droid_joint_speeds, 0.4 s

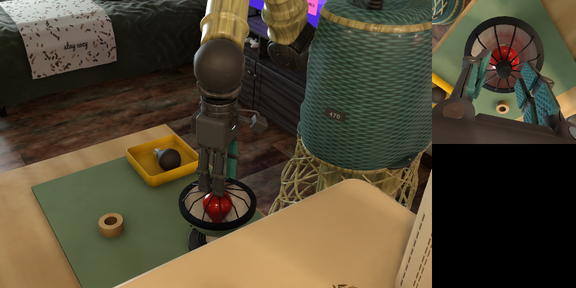R joints 150 0 25 96 -14 -58 107, 730 -7 190, -1 0 -100, 98 22 -1, 50. Torso joints 424. Camera 1309 424 731, -67 -51 -54, -61 79 1

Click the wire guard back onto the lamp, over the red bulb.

[0.14, 0.04, 0.04, -0.09, 0.04, -0.24, -0.02, 0.15, 0.001]
